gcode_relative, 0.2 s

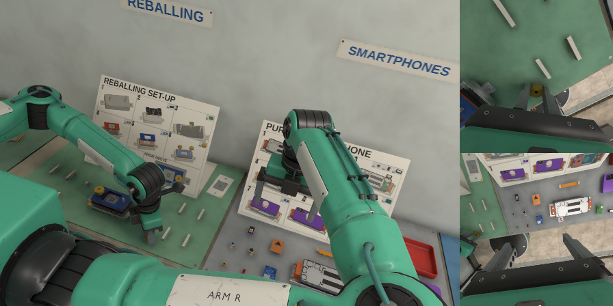R 417 -489 256, 0 0 -100, 0 -100 0, 110. L 390 -161 16, 0 0 -100, -71 -70 0, 26. Base. Camera -125 -486 793, 76 19 -61, 32 -94 11

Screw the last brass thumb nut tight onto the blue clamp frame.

T2 G91 G1 X-0.1 Y-0.1 Z3.5 A0.0 B0.0 C0.0 S15.7
